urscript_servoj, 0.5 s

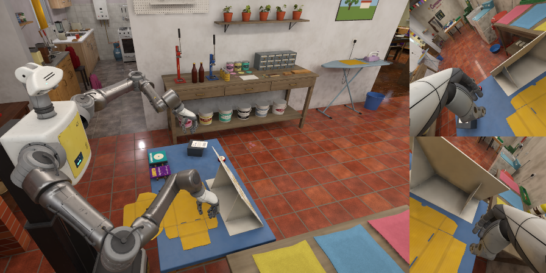R joints 51 47 -61 106 41 -79 66, 663 -185 966, -18 -3 -98, 98 0 -18, 22, tips 15 30 134, 25 69 135, 6 69 135, -11 70 131. L joints 72 72 -71 125 59 -78 82, 624 261 1135, -11 0 -99, -98 -16 11, 22, tips 15 -31 134, 25 -69 135, 6 -69 135, -11 -70 131. Torso joints 832. Base. Camera 570 -867 1821, 11 83 -54, 99 -13 0
servoj([0.8905, 0.8133, -1.0626, 1.8434, 0.7237, -1.3838, 1.1537]) # right
rq_move(200) # right
set_thumb([0.015, 0.030, 0.134]) # right
set_index([0.025, 0.069, 0.135]) # right
set_middle([0.006, 0.069, 0.135]) # right
set_ring([-0.011, 0.070, 0.131]) # right
servoj([1.2513, 1.2526, -1.2368, 2.1834, 1.0256, -1.3682, 1.4347]) # left
rq_move(202) # left
set_thumb([0.015, -0.031, 0.134]) # left
set_index([0.025, -0.069, 0.135]) # left
set_middle([0.006, -0.069, 0.135]) # left
set_ring([-0.011, -0.070, 0.131]) # left
set_torso([0.832])
set_base([0.000, 0.000, 0.0000])

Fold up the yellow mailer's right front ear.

servoj([0.8542, 0.7271, -1.1053, 1.6748, 0.6486, -1.2685, 1.1222]) # right
rq_move(213) # right
set_thumb([0.016, 0.033, 0.134]) # right
set_index([0.025, 0.068, 0.135]) # right
set_middle([0.007, 0.068, 0.135]) # right
set_ring([-0.011, 0.069, 0.131]) # right
servoj([1.0885, 1.0965, -1.3409, 2.0621, 0.8009, -1.3127, 1.5500]) # left
rq_move(227) # left
set_thumb([0.015, -0.033, 0.134]) # left
set_index([0.024, -0.069, 0.136]) # left
set_middle([0.006, -0.069, 0.136]) # left
set_ring([-0.011, -0.069, 0.131]) # left
set_base([0.000, 0.000, 0.0001])
